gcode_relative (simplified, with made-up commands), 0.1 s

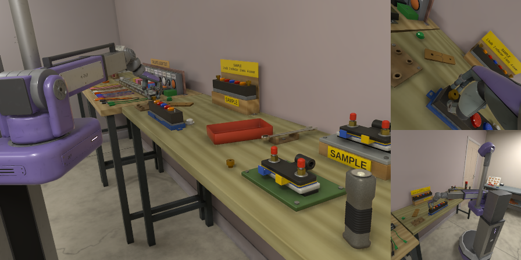R 162 742 92, 0 -1 -100, 78 62 0, 27, tips 14 26 121, 24 69 123, 6 69 122, -8 30 72, -17 30 61. Base. Camera 631 -792 387, -17 94 -29, 98 15 -8

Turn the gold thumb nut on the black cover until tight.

G91 G1 X1.0 Y-0.1 Z-0.3 A0.0 B-0.1 C12.0 S28.2
M100 (ring) 0.0 0.3 0.9
